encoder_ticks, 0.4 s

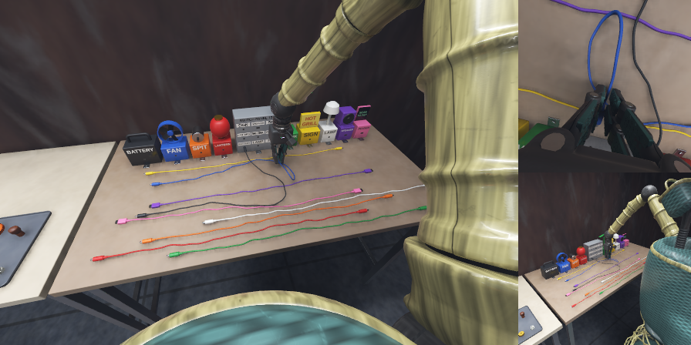R joints 137 14 10 104 -30 -35 24, 750 -238 42, 4 0 -100, 2 100 0, 11. Torso joints 558. Base. Head -13 44. Camera 129 -18 590, 70 -16 -70, -22 -98 0
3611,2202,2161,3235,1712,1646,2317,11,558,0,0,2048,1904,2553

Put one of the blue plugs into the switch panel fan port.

3584,2200,2174,3178,1722,1615,2302,0,558,0,0,2048,1904,2553
